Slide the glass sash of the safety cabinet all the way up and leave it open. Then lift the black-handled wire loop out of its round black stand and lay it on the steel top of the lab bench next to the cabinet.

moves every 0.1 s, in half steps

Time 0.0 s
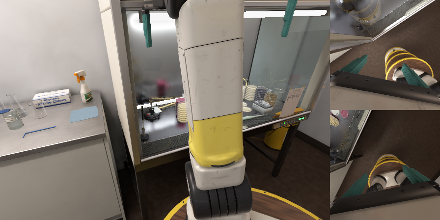C528 R590512364500600500591500459110e609486289 L501521399500600500591500459110e512486318

R500500496 L500498496
R504510504502500504500
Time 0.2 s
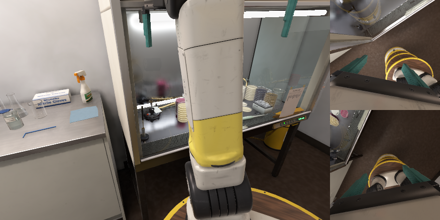C528 R590513364500600500591500459110e609486288 L501521399500600500591500459110e512486318

R506528519505500511493
R511548531506502515500 L500500498
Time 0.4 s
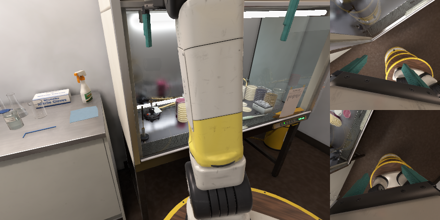C528 R591517367495600502591506459103e609486288 L501521399500600500591500459110e512486318

R517564544508502521495
R518574552509502525500
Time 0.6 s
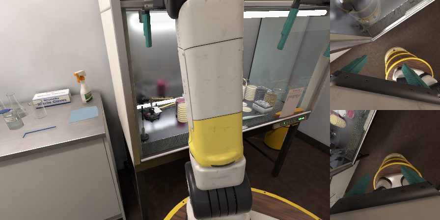C528 R593525373486599505590515459098e610486287 L501522399500600500591500459110e512486318

R520580557511504527495
R520582557513504528500
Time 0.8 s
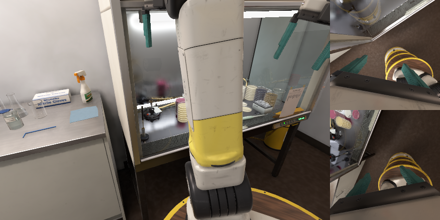C528 R595534379476597509587526458093e611486287 L501522399500600500591500459110e512486318

R520582559513504526495
R520582559513504526500 L500498496
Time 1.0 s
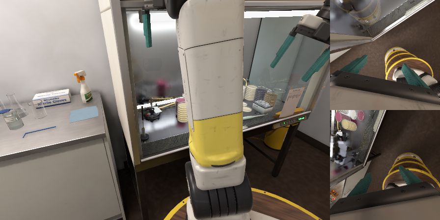C528 R597543386467593513584536458088e612486289 L501522399500600500591500459110e512486318

R520584559513506526495
R518584558515508524500
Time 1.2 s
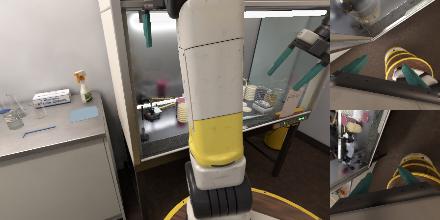C528 R599553393458589519578546458083e613486292 L501521399500600500591500459110e512486318

R518584558516508522495
R518584558516508522500
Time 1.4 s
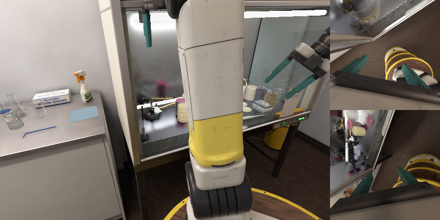C528 R601562400451584525573555459078e614487297 L501521399500600500591500459110e512486318

R518584558516508522495
R518584558516510522500
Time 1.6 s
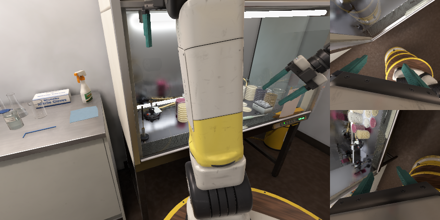C528 R603572406445578531567563460073e616489304 L501521399500600500591500459110e512486318

R518584558516512520495
R516584558516512518500
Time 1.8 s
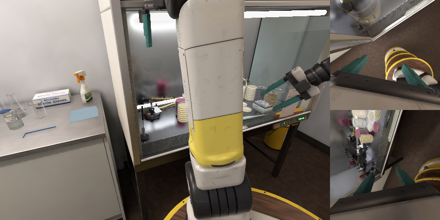C528 R605581413441572538560570461068e619491311 L501521399500600500591500459110e512486318

R516586558516512518496
R516586558516514518500
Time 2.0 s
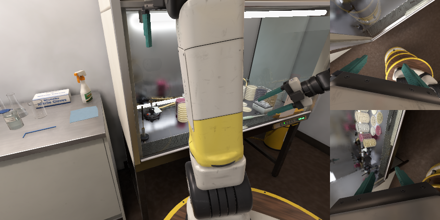C528 R607591420438565544553576462064e622495320 L501521399500600500591500459110e512486318

R516586556516516518495e539550581
R514584556518516518500e541558579
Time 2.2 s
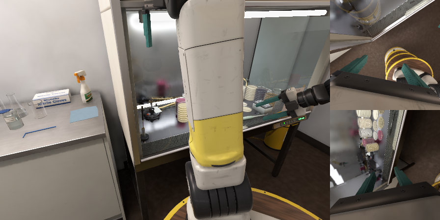C528 R609601426437558552545582464059e627500328 L501521399500600500591500459110e512486318

R514584558518516516496
R516586558518518516500
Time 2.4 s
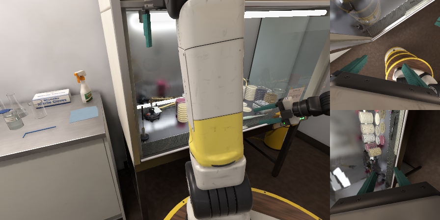C528 R610611433437551559538586467055e632507337 L501521399500600500591500459110e512486318

R514586558518518516495
R514586556519520514500
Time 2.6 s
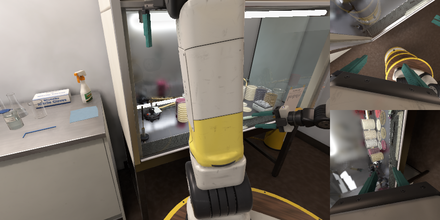C528 R612620439439543566531590470050e638516345 L501521399500600500591500459110e512486318

R514584556519522514496
R514584556519522514500
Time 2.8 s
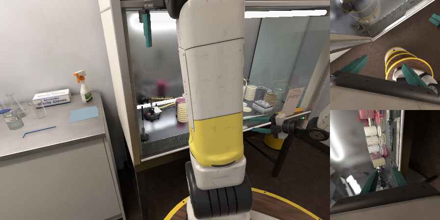C528 R614630445442535574523594474046e643526351 L501521399500600500591500459110e512486318

R514586558519522512495e527612561
R514588556517524512500e518616558
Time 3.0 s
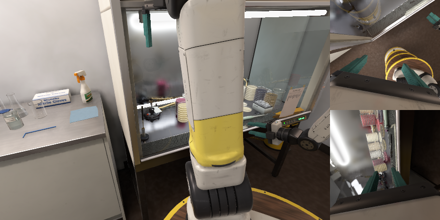C528 R616640452447528580517596478041e646538358 L501521399500600500591500459110e512486318

R512586556517526512497
R512580552517524510500
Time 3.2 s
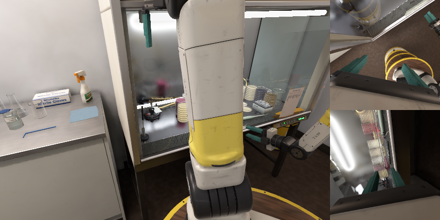C528 R617650458454521586511598482038e648551363 L501521399500600500591500459110e512486318

R511572546517522510500
R508558537513518508500
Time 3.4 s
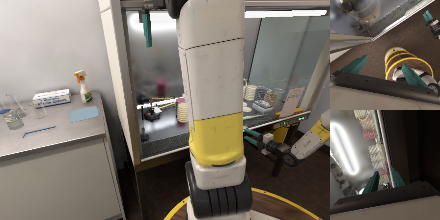C528 R618658462460515590506599487038e649564367 L501521399500600500591500459110e512486318

R507542527509514505500
R504522517506510505500
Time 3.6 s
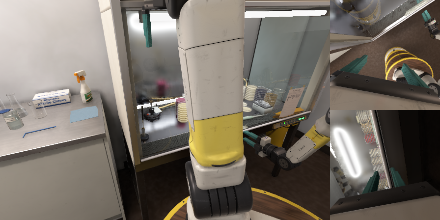C528 R619662465464511592504599489038e648572368 L501521399500600500591500459110e512486318

R502508504504504502497
R500500500502502500497
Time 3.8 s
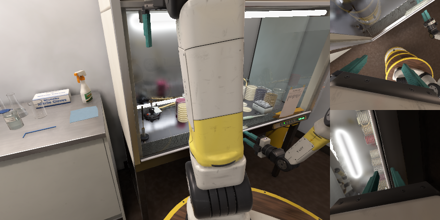C528 R619663466465510593504599490038e648574369 L501521399500600500591500459110e512486318

hold
R498498498500500500497
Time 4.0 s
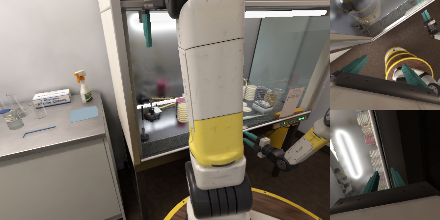C528 R619663466465510593504599490037e648574369 L501521399500600500591500459110e512486318

R498498498500498500497
hold
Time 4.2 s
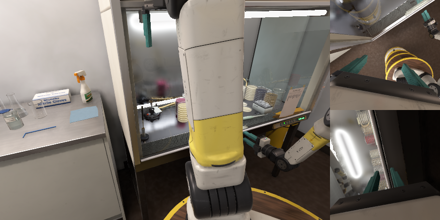C528 R619663466464511593504599490035e648574369 L501521399500600500591500459110e512486318

R500498498
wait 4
R500496498
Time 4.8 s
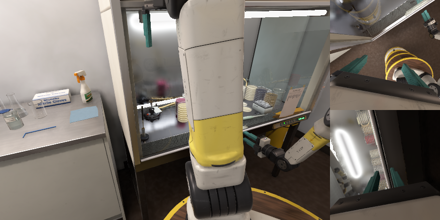C528 R619663466464511593504599490035e648574369 L501521399500600500591500459110e512486318

hold
hold
R498498500
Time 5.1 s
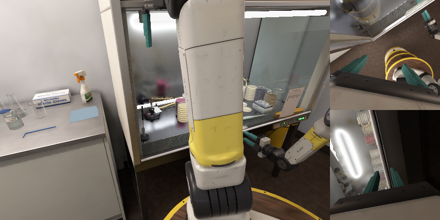C528 R619663466464511593504599490035e648574369 L501521399500600500591500459110e512486318

R492498515
R486502533
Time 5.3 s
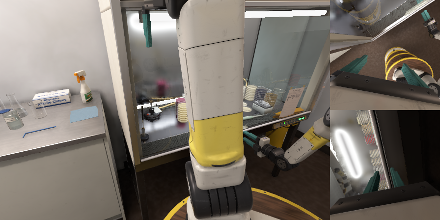C528 R619663467464510593504599490035e648575369 L501521399500600500591500459110e512486318

R483504540
R483502540
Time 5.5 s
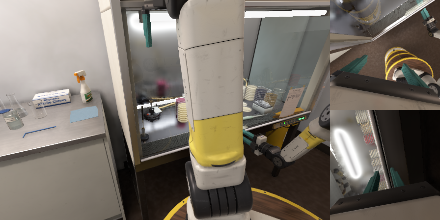C528 R617663472464510593504599490035e645577371 L501521399500600500591500459110e512486318

R486500531500502500500
R492500519
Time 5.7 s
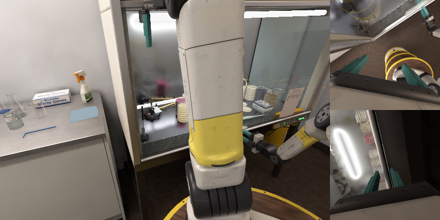C528 R615664476465510593503599490035e644578372 L501521399500600500591500459110e512486318

hold
R499498506
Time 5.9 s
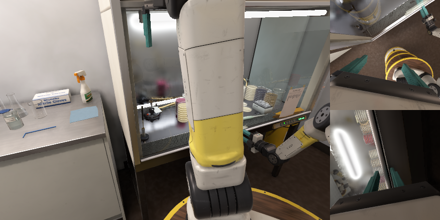C528 R615664476465510593503599490035e643579372 L501521399500600500591500459110e512486318

R499498506500500500465
hold
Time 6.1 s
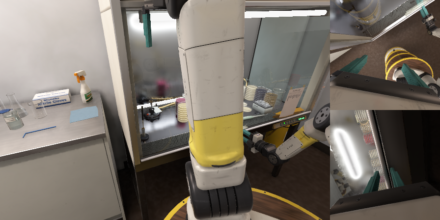C528 R615664476464510593503600491035e643579372 L501521399500600500591500459110e512486318

hold
hold
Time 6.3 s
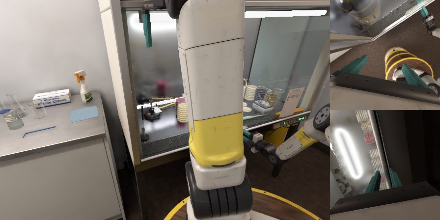C528 R615663476464509593503600491017e643579372 L501521399500600500591500459110e512486318

hold
R498496504
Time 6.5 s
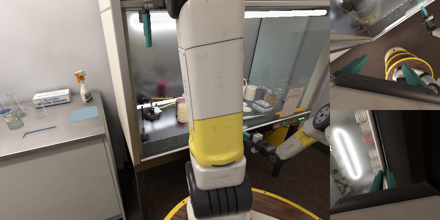C528 R615664477464510593503599491013e643579372 L501521399500600500591500459110e512486318

R498490504
R498478502
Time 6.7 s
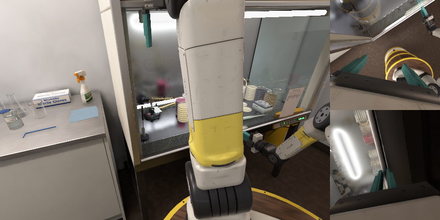C528 R615664476464511593504599490013e643579372 L501521399500600500591500459110e512486318

R498456502
R498430502
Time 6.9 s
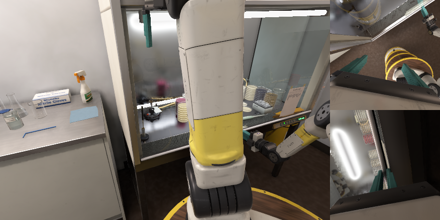C528 R615661476465512593504599489013e643576372 L501522400500600500591500459110e512486318

R498406502
R498384502
